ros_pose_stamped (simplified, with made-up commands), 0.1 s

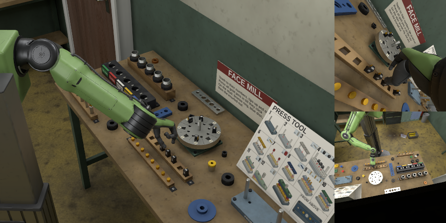R 234 -531 886, -27 -26 -93, 58 -81 5, 15, tips 15 26 125, 16 68 125, 7 44 74, -10 41 66. Base. Camera -1044 -579 2063, 78 3 -62, 4 -100 -1
pose: {position: {x: 0.2339, y: -0.5306, z: 0.8861}, orientation: {x: 0.936, y: 0.295, z: -0.171, w: 0.083}}
gripper: {position: 0.0147}
thumb: {thumb_x: 0.0150, thumb_y: 0.0263, thumb_z: 0.1246}
index: {index_x: 0.0155, index_y: 0.0680, index_z: 0.1251}
middle: {middle_x: 0.0066, middle_y: 0.0439, middle_z: 0.0744}
ring: {ring_x: -0.0098, ring_y: 0.0406, ring_z: 0.0660}
base: {forward: 0.0000, left: 0.0000, turn_left: 0.000}

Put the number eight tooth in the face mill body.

pose: {position: {x: 0.2340, y: -0.5294, z: 0.8718}, orientation: {x: 0.938, y: 0.297, z: -0.163, w: 0.072}}
gripper: {position: 0.0146}
thumb: {thumb_x: 0.0152, thumb_y: 0.0263, thumb_z: 0.1246}
middle: {middle_x: 0.0066, middle_y: 0.0440, middle_z: 0.0745}
ring: {ring_x: -0.0098, ring_y: 0.0406, ring_z: 0.0654}
